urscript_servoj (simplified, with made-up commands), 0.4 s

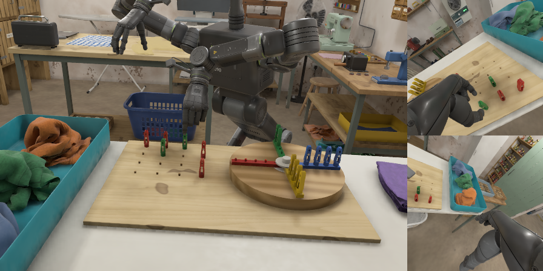R joints 136 53 -89 121 -90 90 -112, 437 -187 273, 0 0 -100, 100 0 0, 96, tips 15 -12 123, 21 106 124, 4 106 125, -13 107 122, -28 104 102. L joints 125 34 -117 116 67 -81 124, 517 142 88, 9 -12 -99, -80 -59 0, 22, tips 15 -21 124, 15 -72 126, 7 -44 74, -10 -40 66, -21 -39 59. Torso joints 187. Base. Camera 1253 773 510, -72 -55 -42, -62 78 4
right: servoj([2.3676, 0.9267, -1.5575, 2.1057, -1.5710, 1.5790, -1.9616])
right: rq_move(0)
right: set_thumb([0.015, -0.012, 0.123])
right: set_index([0.021, 0.106, 0.124])
right: set_middle([0.004, 0.106, 0.125])
right: set_ring([-0.013, 0.107, 0.122])
right: set_little([-0.028, 0.104, 0.102])
left: servoj([2.1793, 0.5857, -2.0359, 2.0310, 1.1700, -1.4124, 2.1690])
left: rq_move(198)
left: set_thumb([0.015, -0.021, 0.124])
left: set_index([0.015, -0.072, 0.126])
left: set_middle([0.007, -0.044, 0.074])
left: set_ring([-0.010, -0.040, 0.066])
left: set_little([-0.021, -0.039, 0.059])
set_torso([0.187])
set_base([0.000, 0.000, 0.0000])

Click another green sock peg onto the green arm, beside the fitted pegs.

left: servoj([2.1008, 0.5816, -2.0684, 2.0398, 1.0680, -1.3848, 2.2252])
left: rq_move(220)
left: set_thumb([0.015, -0.028, 0.124])
left: set_index([0.015, -0.064, 0.126])
left: set_middle([0.007, -0.044, 0.073])
set_base([0.000, 0.000, 0.0002])
